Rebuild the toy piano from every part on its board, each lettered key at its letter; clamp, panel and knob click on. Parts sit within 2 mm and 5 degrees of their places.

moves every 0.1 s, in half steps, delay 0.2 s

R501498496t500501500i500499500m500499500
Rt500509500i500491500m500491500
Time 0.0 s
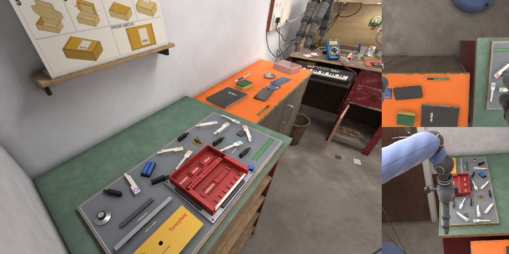C537 R607541439499600500426500432152t500408677i515590678m485590678e713431449

Rt500512500i500488500m500488500
Rt500511499i500489499m500489499
Rt500508499i500490499m500490499
Rt500506500i500489500m500489500
Rt500506500i500488500m500488500
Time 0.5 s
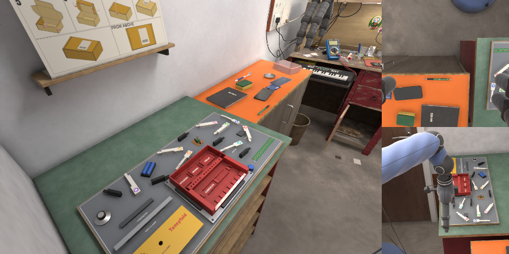C537 R607541439499600500426499432135t500420677i515578678m485578678e714431449

R498498498t500506500i500488500m500488500
Rt500507500i500488500m500488500
R499498496t500508500i500488500m500488500
R499496494t500509500i500488500m500488500
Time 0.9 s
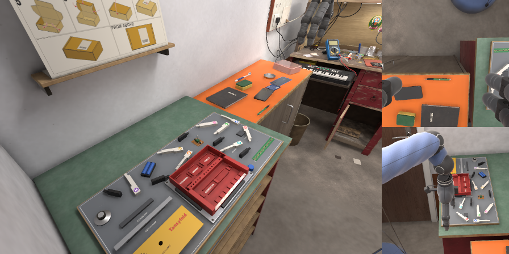C537 R607541439499600500426499432112t500429677i515563678m485563678e713431449

Rt500509500i500488500m500488500
Rt500509500i500488500m500488500
Rt500510500i500488500m500488500
Rt500510500i500488500m500488500
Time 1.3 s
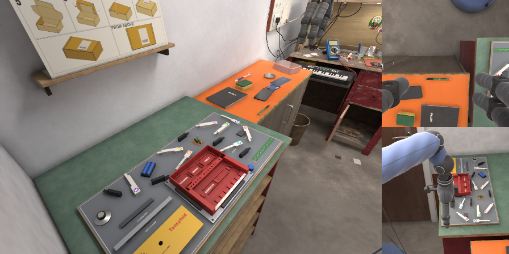C537 R607541439499600500426499432087t500439677i515549678m485549678e713431449

Rt500511500i500488500m500488500
Rt500512500i500490500m500490500
Rt500512500i500495500m500495500 B500500501
Rt500512500i500497500m500497500 B500500508
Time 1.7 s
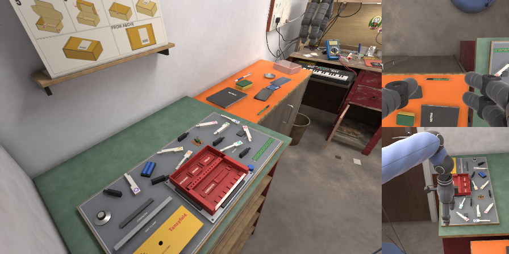C537 R607541439499600500426499432060t500451677i515534678m485534678e713431449

Rt500512500 B500500520
Rt500504499i500495499m500495499 B500500535
Rt500503500i500499500m500499500 B500500548
Rt500505499i500497499m500497499 B500500560
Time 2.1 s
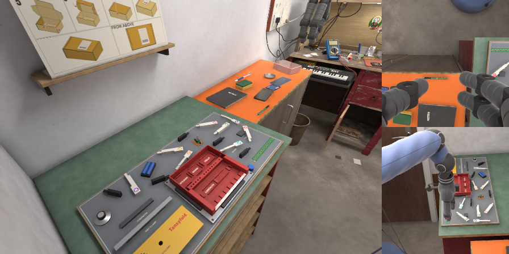C537 R603541437499600500428499430039t500467677i515528678m485528678e708431450

Rt500512497i500493498m500493498 B500500568
Rt500501500i500502500m500502500 B500500574
Ri500504501m500504501 B500500575
B500500574
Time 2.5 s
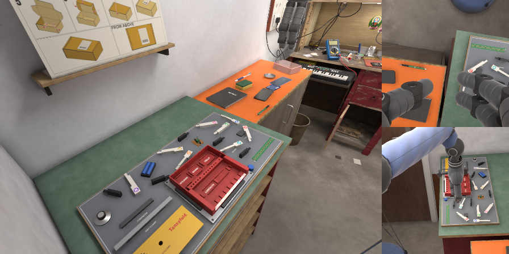C537 R577541424499600500441499419027t500474675i515524677m485524677e679431454

B500500569
B500500562
B500500552
B500500538
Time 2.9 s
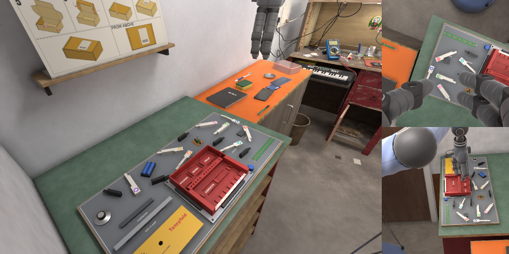C537 R548541401500600500459500409033t500471676i515527678m485527678e641430452

B500500523
hold
hold
hold
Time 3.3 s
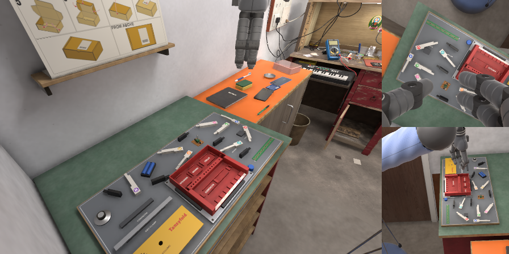C537 R534541385500600500470500405034t500471676i515527678m485527678e621430447

hold
hold
R492498490500496500500
R481498482500490500500
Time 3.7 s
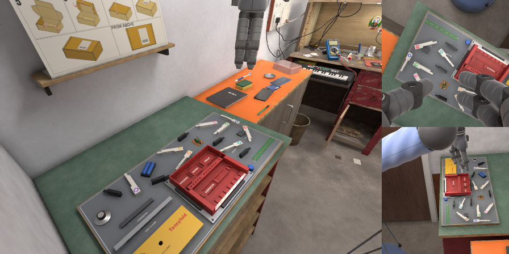C537 R534541385499600500470499404034t500471676i515527678m485527678e620431447

R461496471500480500500
R438496459500472500500
R415496442500462500500e419484441
R400498431500454500500e407482427
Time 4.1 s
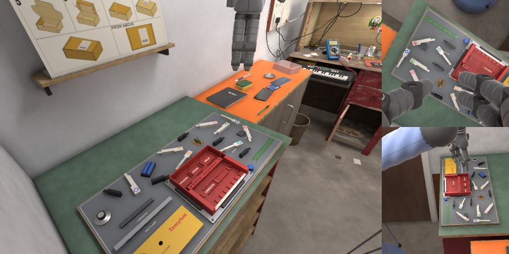C537 R529541382500600499478499403034t500471676i515527678m485527678e616430444

R391496428500448502500e403486418
R387500425500446502500e404494414
R387506425500446502500e404500410
R387516425500448502500e405508406
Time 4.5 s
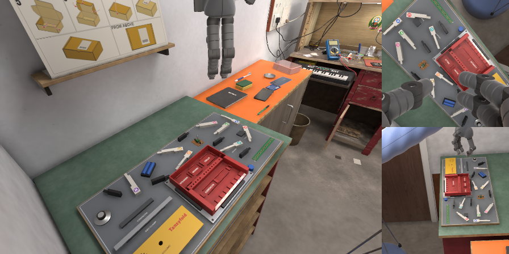C537 R509541370501600499510499400034t500471676i515527678m485527678e596426429

R387534427499448504500e403522406
R387556425499446504500e401536403
R387580425499446504500e398552399
R385598425499446504500
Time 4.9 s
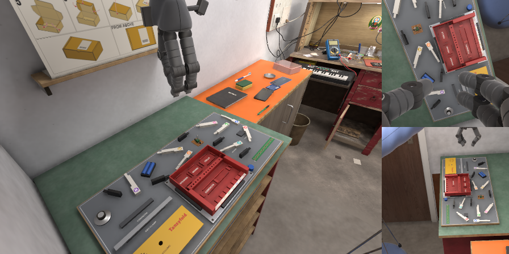C537 R485545354501600499547499412034t500471676i515527678m485527678e575426408

R387608425499448504500
R387610427501448504500
R391610430501448504500
R397610431499450504500
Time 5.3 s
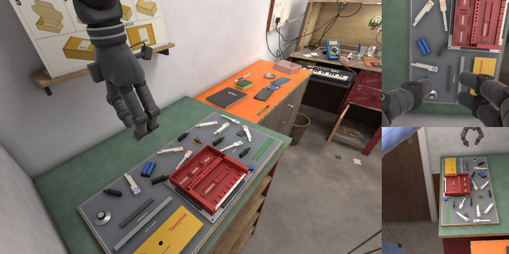C537 R460565339502600499577498436034t500471676i515527678m485527678e554439384

R413610442499458506500e437628410
R431606453499468506500e448644438
R456590472501480506500e462632463
R477572484501488504500e476608477
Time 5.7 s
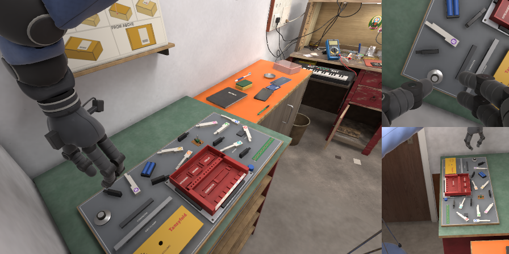C537 R438589325502600500594498467034t500471676i515528678m485527678e538462359

R491546494e487572492
R500524498e492546497
R502508500e496534501
R502506500
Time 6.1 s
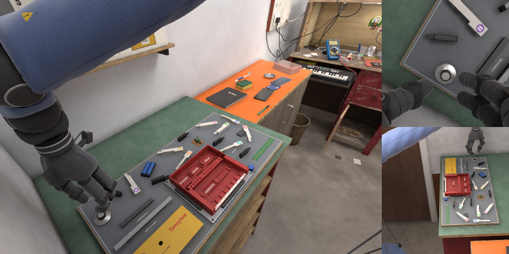C537 R431605321501600500597499477034t500471676i515528678m485527678e532482354

hold
hold
hold
hold
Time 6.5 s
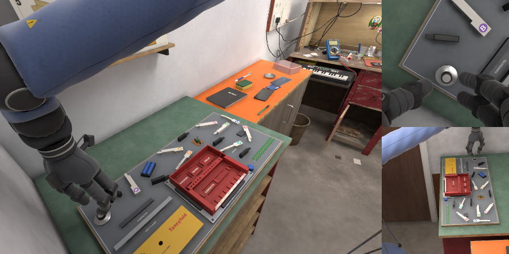C537 R431607321500600500597500477034t500471676i515528678m485527678e532486355

hold
hold
hold
R505498497
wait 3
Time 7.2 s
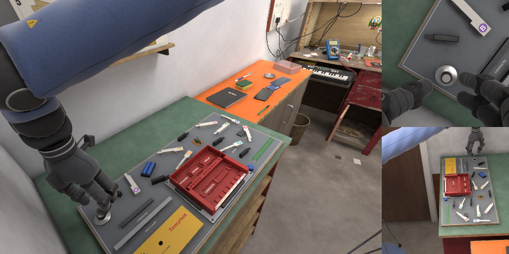C537 R431607321500600500597500477034t500471676i515528678m485527678e532486356

R503510496
R501522494500502500500
R501534492
R501536492500502500500
R503532494
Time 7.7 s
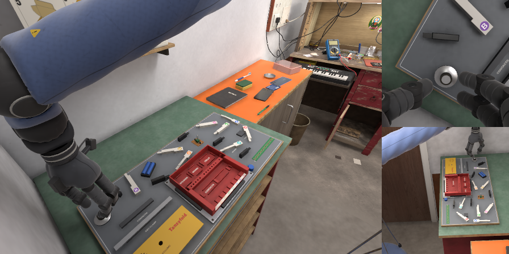C537 R431610321500600500597500476034t500471676i515528678m485527678e532487355

R502524498
R504512499
hold
R502496498
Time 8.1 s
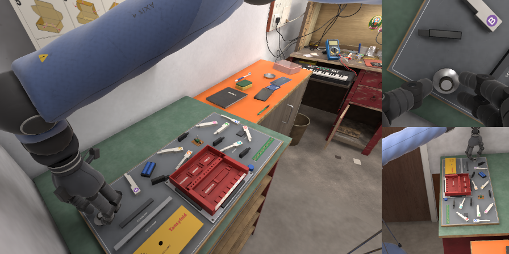C537 R431617320501600500597499476034t500471676i515528678m485527678e531493354

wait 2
R502500498
R502504498
R502506498
R502506498
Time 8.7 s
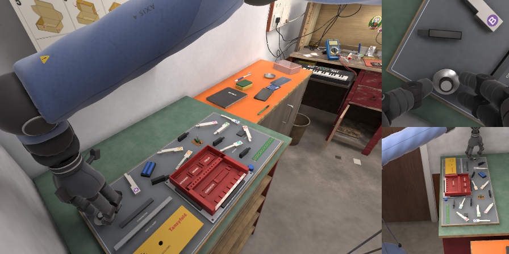C537 R431617320500600500597500476034t500471676i515528678m485527678e531493354

R502504498
R503504496e495522491
R503506496e495526491
R502508498e496530489
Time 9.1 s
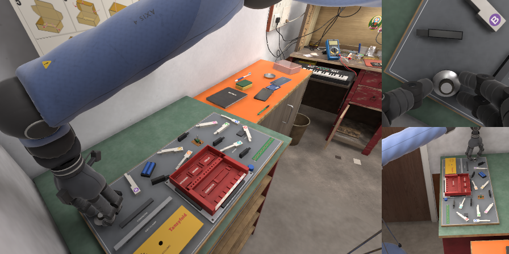C537 R431619320500600500597500476034t500471676i515528678m485527678e531494354

R502510500e496532489
R502496498e496510489
R503496496t500499501
hold
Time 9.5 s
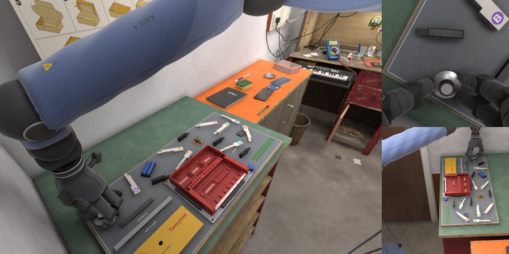C537 R431620320500600500597500476033t500472676i515528678m485528678e531497354

hold
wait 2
R502496498t500503500i500497500m500497500
R502494498t500505500i500496500m500496500
Rt500505500i500496500m500496500
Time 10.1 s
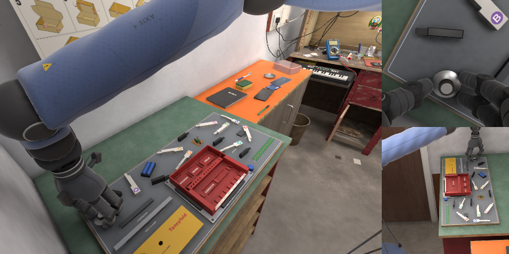C537 R431620320500600500597500476034t500471677i515528678m485528678e531497354

R502492498t500505500i500496500m500496500
R504484499500498500500t500505500i500496500m500496500
R510472500500496502500t500505500i500496500m500496500
R529450509502488502500t500505500i500496500m500496500
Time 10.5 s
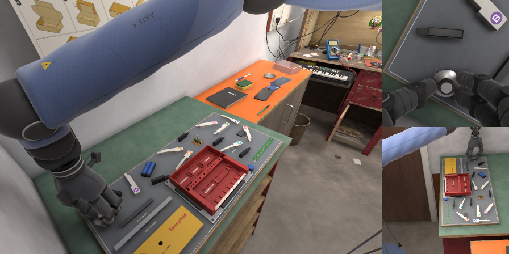C537 R431619320500600500597500476024t500477677i515523678m485523678e531496354

R549436521501478504500t500505500i500496500m500496500
R569438535501464506500t500505500i500496500m500496500
R586454542499454508500t500505500i500496500m500496500
R603474549499448508500t500505500i500496500m500496500e551436625
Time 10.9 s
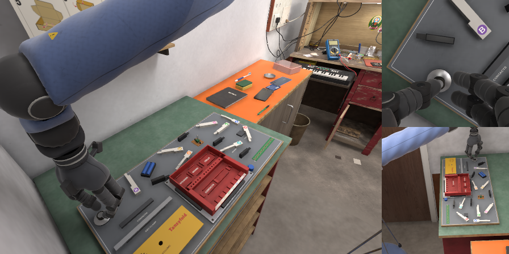C537 R436610322498600501599502484013t500483677i515519678m485518678e533486364

R613490553496442509500t500505500i500495500m500496500e560444629
R618498556496438509500t500504500i500495500m500496500
R618498556494438509500i500495500m500495500
R613500553493442507500i500495500m500495500
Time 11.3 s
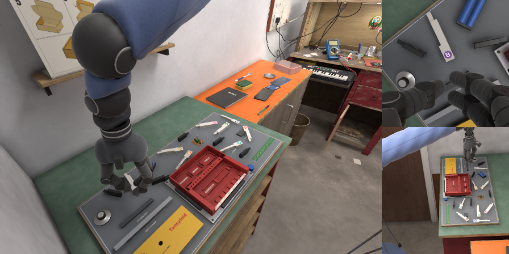C537 R456604332490599499597510521002t500489677i515514678m485514678e544470391

R601500547493448505500i500496500m500495500
R581506537493458505500t500503498i500499499m500499499e556508585
R560510527495468503500t500506497i500497498m500498498e546532575
R536514517498480502500t500508497i500495498m500496498e526536549
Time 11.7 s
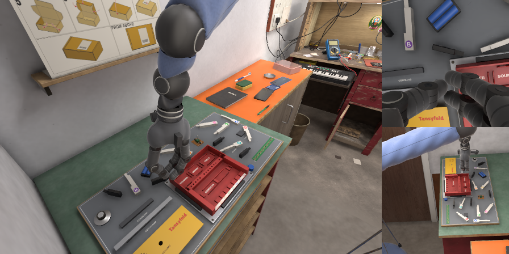C537 R479604343485598490579518558000t500492677i515508678m485508678e560463415

R517510507t500505498i500497499m500497499
R504504499498498498500t500501500i500499500m500500501
hold
R502500498m500499500
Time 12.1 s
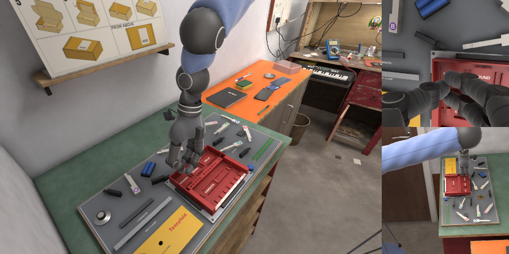C537 R487607347485598486568521570000t500495675i515507677m485508677e567467426

Rt500501500i500499500
hold
Rt500501500i500499500m500500499
Rt500500499
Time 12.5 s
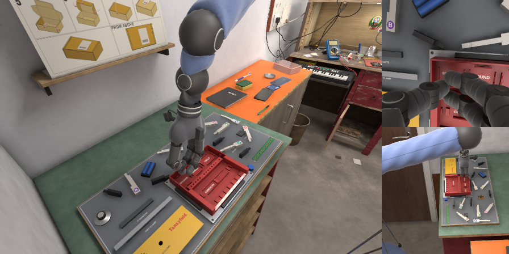C537 R488607347486598485569521570000t500494676i515508678m485508678e567468426

hold
R502496498t500501499i500499499m500499500
Ri500499499
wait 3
R500498498
hold
hold
R502496498
R502494498t500496500i500503500m500503500
R500488498t500486501i500512501m500512501
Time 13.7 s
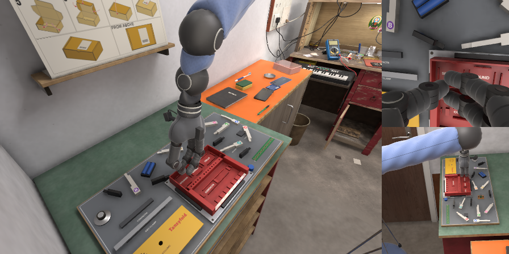C537 R488607347486598485569521570000t500494676i515507677m485508677e567468426

R500482498t500479501i500519501m500518501
R502472498t500483501m500516501
R503462496t500490500i500510500m500509500
R501458496
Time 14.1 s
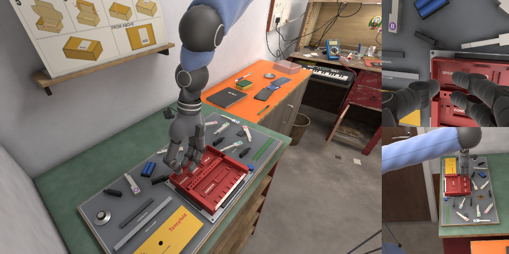C537 R488605347486598485569521570021t500477677i515521678m485521678e567467426

R500462498
R500474498
R500482498
hold
